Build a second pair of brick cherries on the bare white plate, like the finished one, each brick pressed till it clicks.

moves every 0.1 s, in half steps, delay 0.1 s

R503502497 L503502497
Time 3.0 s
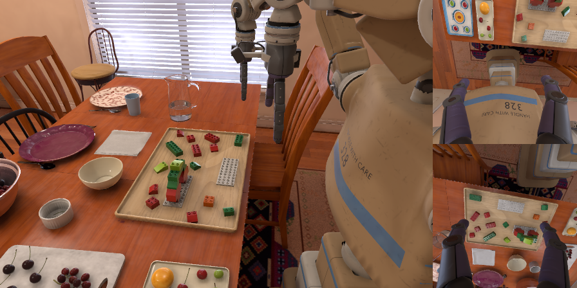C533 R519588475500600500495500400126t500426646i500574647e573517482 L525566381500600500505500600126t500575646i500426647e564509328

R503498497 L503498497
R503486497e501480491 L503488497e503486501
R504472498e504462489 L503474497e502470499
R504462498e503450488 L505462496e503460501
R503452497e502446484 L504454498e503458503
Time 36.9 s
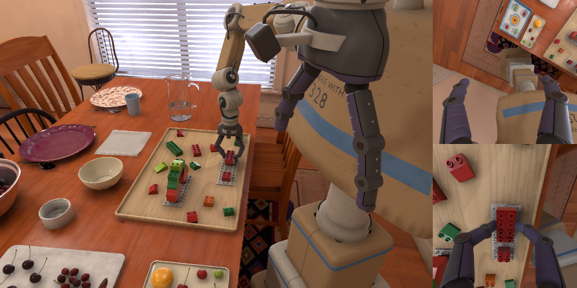C533 R509660478500600501599500483024t500481645i500522646e518545508 L524543316500600500467500594126t500575646i500426647e579468290

R503518501
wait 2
R503512501t500514495i500478493
R503506501t500499500i500499500
R503504501t500498500i500502500
R502502499t500496500i500503500
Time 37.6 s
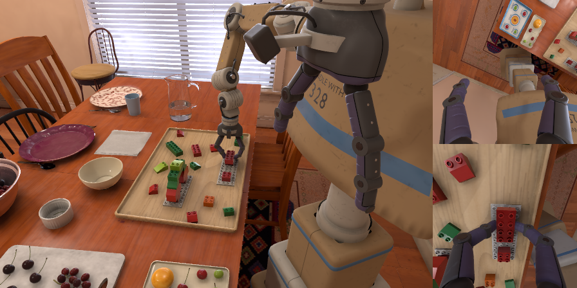C533 R509660478500600500599500483026t500479645i500522646e518545509 L523544316500600500467500594126t500575646i500426647e579468290

R502494499t500489500i500510500
R502486499t500486501i500513501
R500474500500496500500t500490501i500509501
R495466504500492500500
R483464512500488500500
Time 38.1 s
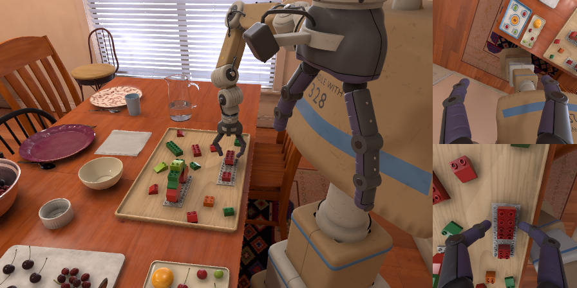C533 R508656478500600500599500484052t500466646i500534647e520543510 L523543316500600500467500594126t500575646i500426647e579468290

R467466521500484500500
R450478530500480500500
R436492538500476500500
R422506547501474502500
R414518552501474502500
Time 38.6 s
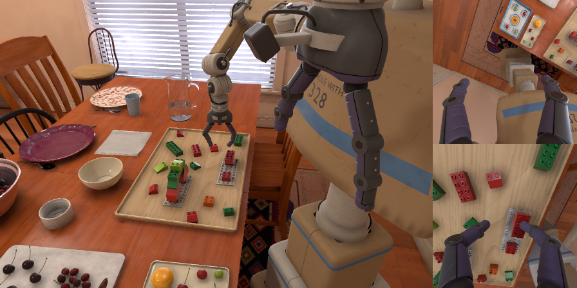C533 R497649485500600500600500501053t500465646i500535647e523539511 L523543316500600500467500594126t500575646i500426647e579468290

R417528551501478502500
R431530543500482500500
R448528531501486502500
R464526522501488502500
R481520512
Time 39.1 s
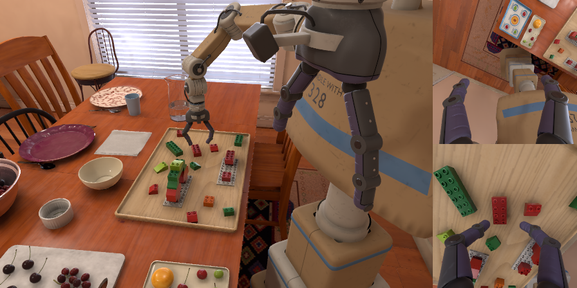C533 R477656497500600499598500520054t500465646i500535647e513545506 L523543316500600500467500594126t500575646i500426647e579468290

R493516505
hold
hold
hold
hold
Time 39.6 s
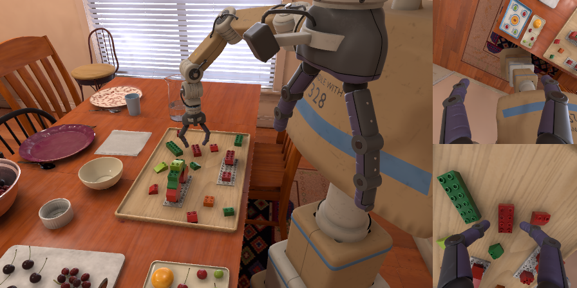C533 R475659499500600500597500523054t500465646i500535647e510547504 L523543316500600500467500594126t500575646i500426647e579468290

hold
R502518499t500505500i500495500
R504534500
R504534498t500505500i500495500
R502522499t500505500i500495500e487506490
R502510499t500505500i500495500
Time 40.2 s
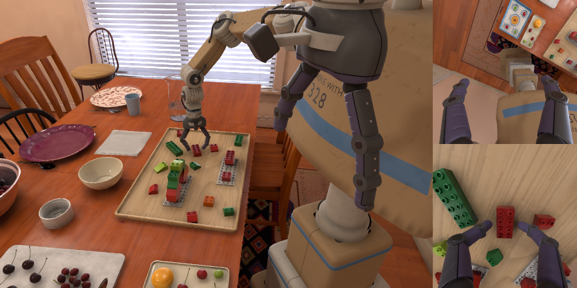C533 R475664499500600500597500522045t500469646i500531647e508550502 L523543316500600500467500594126t500575646i500426647e579468290

R502504499t500505500i500494500
Rt500505500i500494500
Rt500505500i500494500
Rt500505500i500494500
Rt500501500i500498500
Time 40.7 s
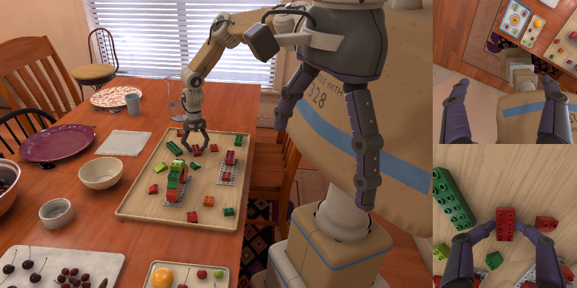C533 R475665499500600500597500522030t500477646i500523647e507551501 L523543316500600500467500594126t500575646i500426647e579468290

Rt500510496i500484494
Rt500520491i500469485
R502500499t500527487i500460478
R501494497i500462479
R503486497t500526488i500461479
R510478487501502502500
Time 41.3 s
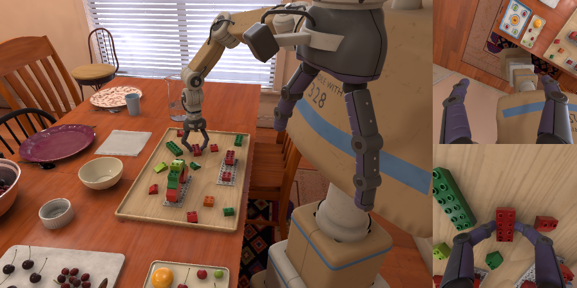C533 R475665499500600500597500522025t500480645i500521646e507550502 L523543316500600500467500594126t500575646i500426647e579468290

R518472477500506500500
R529468461500510500500
R538466447500514500500
R548466429500518500500
R557472419500520500500
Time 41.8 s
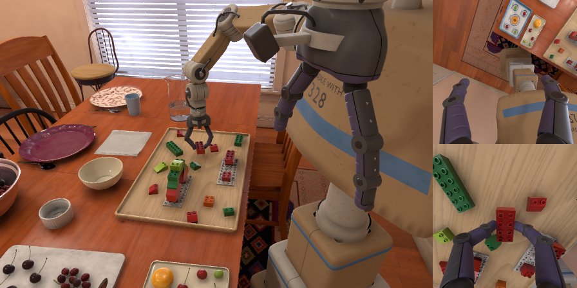C533 R480657491499600500599501515025t500480645i500521646e513545506 L523543316500600500467500594126t500575646i500426647e579468290

R562476410499520498500
R564478407499522498500
R560484411499522498500
R557490419499520498500
R550504428500518500500
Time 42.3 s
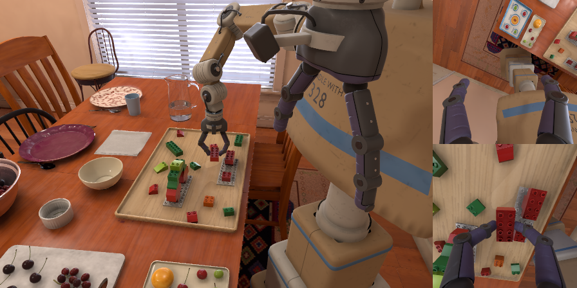C533 R496650468499600501600501496025t500480645i500521646e512545505 L523543316500600500467500594126t500575646i500426647e579468290

R538516447500516500500e462522473
R526524465499512498500
R517528478497508499500
R509526490
R505520496500502500500
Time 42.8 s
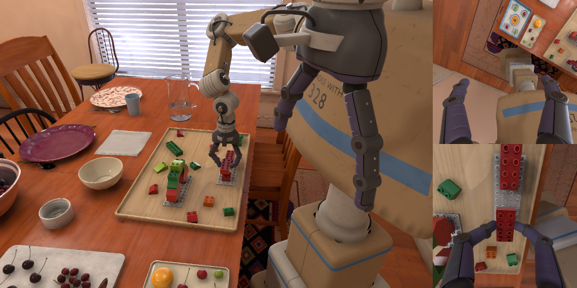C533 R504654455500600500599500483025t500480645i500521646e504552499 L523543316500600500467500594126t500575646i500426647e579468290

R502510499
hold
hold
hold
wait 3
R501512497
